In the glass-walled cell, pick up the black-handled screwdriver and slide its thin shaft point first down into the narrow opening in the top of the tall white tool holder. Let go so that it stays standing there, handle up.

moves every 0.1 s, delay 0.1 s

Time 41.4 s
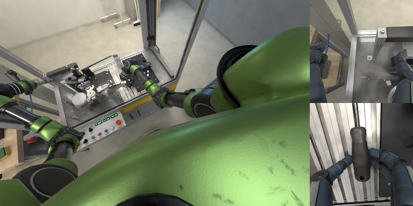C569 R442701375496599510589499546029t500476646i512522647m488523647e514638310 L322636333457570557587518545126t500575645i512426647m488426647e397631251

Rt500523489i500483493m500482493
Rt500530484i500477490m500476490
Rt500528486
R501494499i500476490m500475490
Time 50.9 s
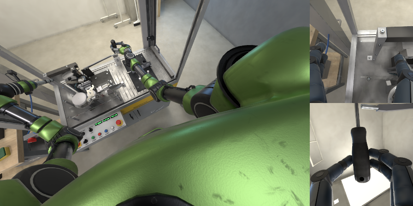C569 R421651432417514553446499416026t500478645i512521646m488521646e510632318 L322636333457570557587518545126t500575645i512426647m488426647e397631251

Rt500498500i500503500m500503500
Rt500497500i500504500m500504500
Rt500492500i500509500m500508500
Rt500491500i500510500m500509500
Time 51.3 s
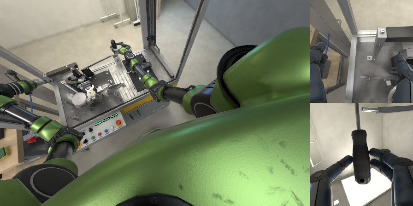C569 R421652432417515553446500416036t500473645i512525646m488526646e510632318 L322636333457570557587518545126t500575645i512426647m488426647e397631251

hold
hold
hold
R505498497t500492500i500508500m500508500
R510498494t500489500i500510500m500511500
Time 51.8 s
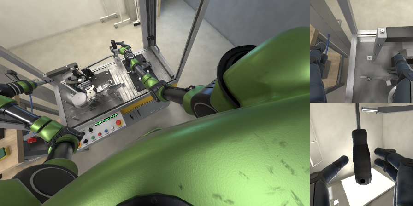C569 R421652432417515553446500416050t500466645i512533646m488533646e510632318 L322635333457570557587518545126t500575645i512426647m488426647e397631251

R520497488i500509500
R532495480
R542490474
R550486469
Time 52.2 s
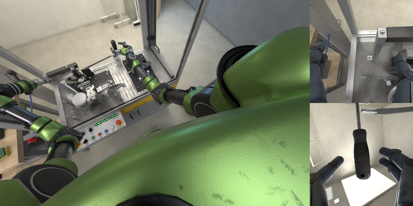C569 R427652428417515553446500416070t500456645i512543646m488543646e516639311 L322636332457570557587518545126t500575645i512426647m488426647e397631251

R549483469
R543483472
R532487479
hold
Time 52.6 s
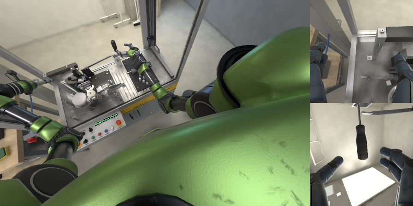C569 R439647420417515554446500416071t500455645i512543646m488544646e524645303 L322635333457570557587518545126t500575645i512426647m488426647e396631251

R509496494
hold
hold
hold
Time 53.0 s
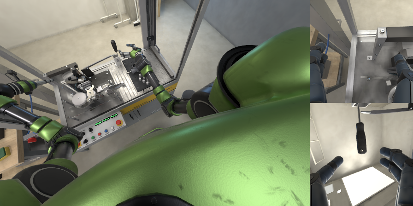C569 R444646417417515553446500416071t500455645i512543646m488544646e527647299 L322636333457570557587518545126t500575645i512426647m488426647e396631251

hold
hold
hold
hold
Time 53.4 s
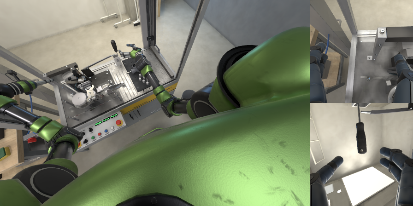C569 R444646417417515553446500416071t500455645i512543646m488544646e527647299 L322635333457570557587518545126t500575645i512426647m488426647e397631251

hold
hold
hold
hold
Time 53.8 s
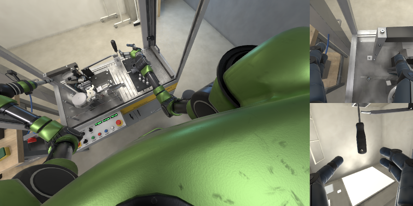C569 R444646417417515553446500416071t500455645i512543646m488544646e527647299 L322636333457570557587518545126t500575645i512426647m488426647e397631251

done
